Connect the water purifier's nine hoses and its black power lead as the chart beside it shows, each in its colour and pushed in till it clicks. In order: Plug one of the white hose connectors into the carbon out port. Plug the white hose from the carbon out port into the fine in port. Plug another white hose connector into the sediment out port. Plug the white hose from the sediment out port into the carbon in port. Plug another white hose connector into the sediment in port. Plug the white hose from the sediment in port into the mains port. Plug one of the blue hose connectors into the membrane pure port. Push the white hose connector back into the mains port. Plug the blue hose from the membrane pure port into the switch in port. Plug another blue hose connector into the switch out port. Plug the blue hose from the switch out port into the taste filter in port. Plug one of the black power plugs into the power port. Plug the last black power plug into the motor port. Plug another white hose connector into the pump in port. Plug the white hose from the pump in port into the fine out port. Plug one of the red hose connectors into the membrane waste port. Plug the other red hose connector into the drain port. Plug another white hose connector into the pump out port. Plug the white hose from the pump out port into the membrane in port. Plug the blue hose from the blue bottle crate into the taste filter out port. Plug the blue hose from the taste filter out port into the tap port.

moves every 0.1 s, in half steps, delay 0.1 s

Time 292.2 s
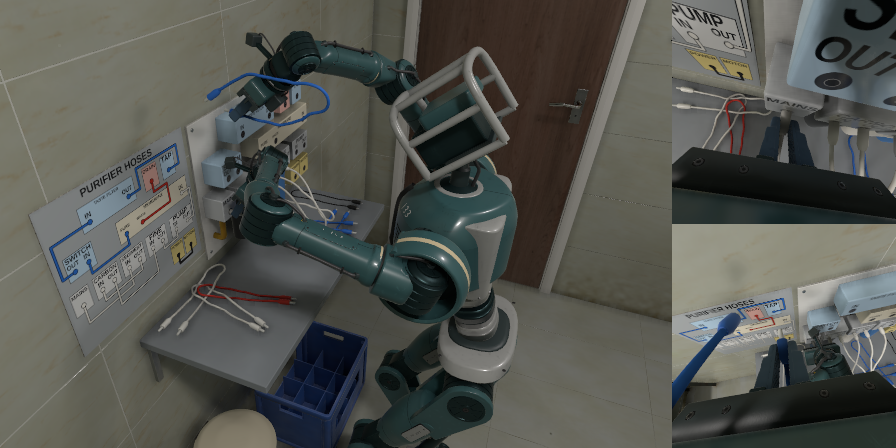C534 R451598503432567528538499593013e539591535 L439682536449583522539500592013e473628449

L500500500
hold
L502498499
L512488493501500504500e503484490
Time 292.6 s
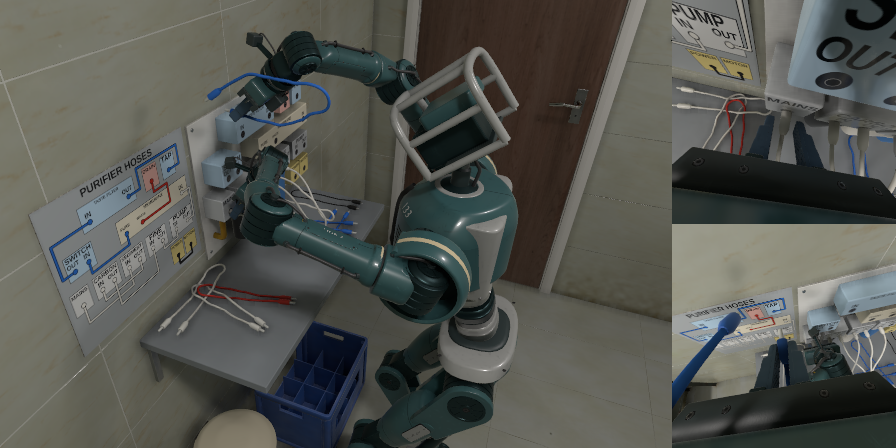C534 R451598503432567528538499593013e539591534 L440682536449583522539500592028e473629449

L523474487506500509500e504472479
L535464480508500514500
L538462470510500515500
L526470451517496506500
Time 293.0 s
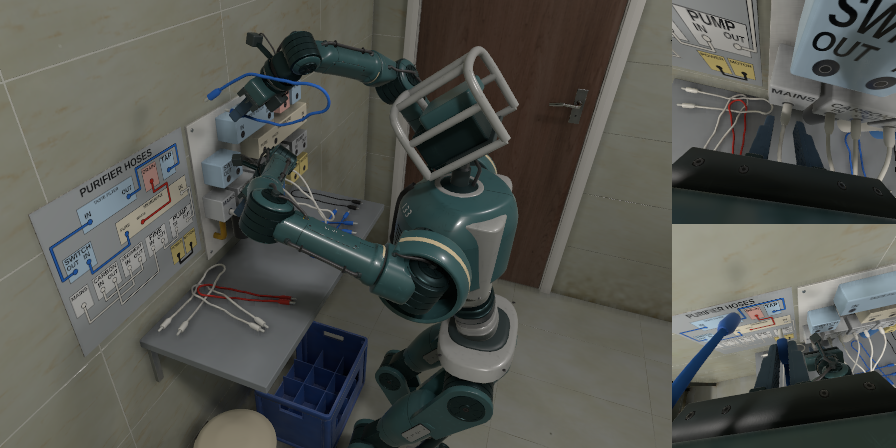C534 R451598503432567528538499593013e539590535 L444678533444579525539499592028e473624445

L508482434526494496500
L494492425530492490500
L487498423532492487500e499526384
L485502424532492487500e508530385
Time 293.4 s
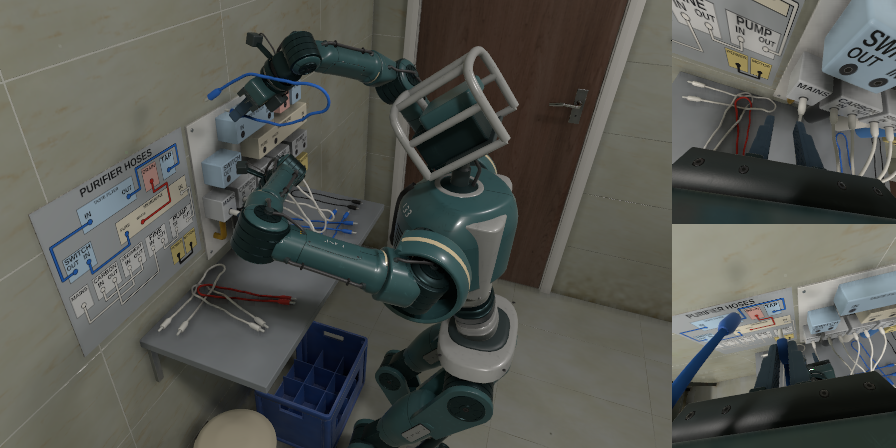C534 R451598503432567528538499593013e539590535 L447673518443573537534479592028e473625420

L485502424532492487500e517538386
L485500424533494487500e526544388
L485498424533494487500
L485494424532492487500
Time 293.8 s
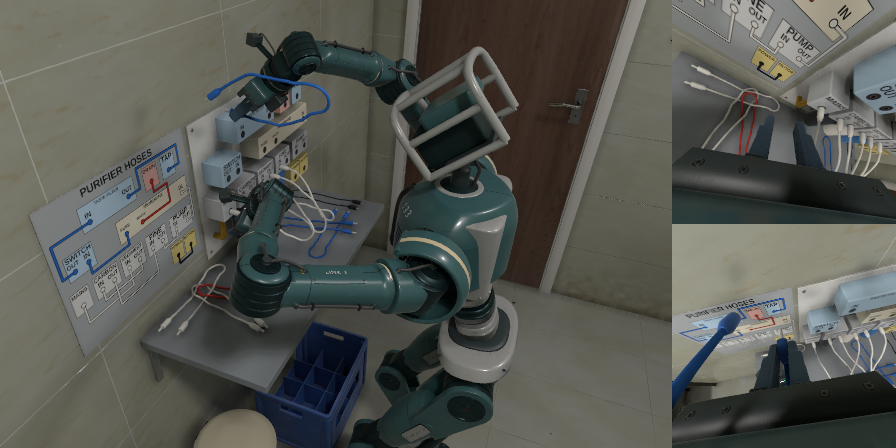C534 R451598503432567528538499593013e539590535 L444673504447568550527458586028e476632401

L485488424531492486500
L484476429529492480500
L483466436525492477500
L483448451519494473500
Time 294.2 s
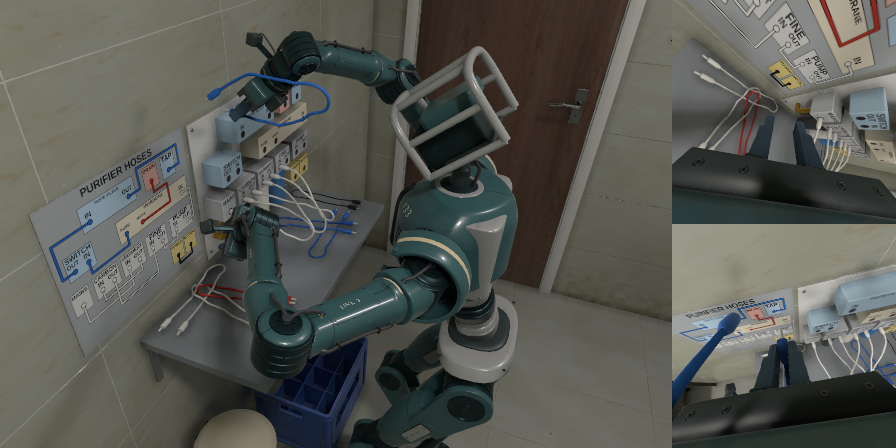C534 R451598503432567528538499593013e539590535 L441669486452561563514434574028e489642378

L487432467514496471500
L490420480511500468500e501476504
L490414487510500466500e491470516
L492410490512502465500e487470522
